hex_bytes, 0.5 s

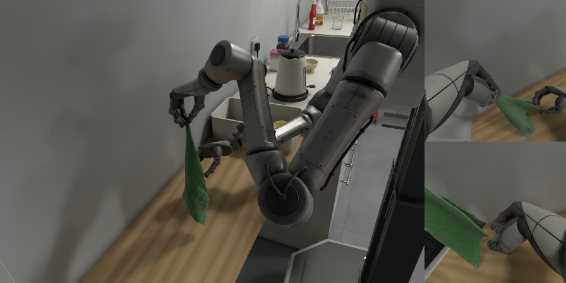R -80 682 879, -36 37 -86, -92 0 38, 26, tips 15 29 134, 25 72 136, 7 72 135, -11 73 132. L -95 440 807, -13 99 6, 91 14 -38, 0, tips 19 -50 131, 20 -59 135, 5 -59 134, -11 -55 131. Camera 818, -3 54 84, 100 6 0

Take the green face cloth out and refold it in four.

8697F48C2800800800BEF800800800800800800800800800800800800800800800800800800FFF800800800800800800800800800800800800
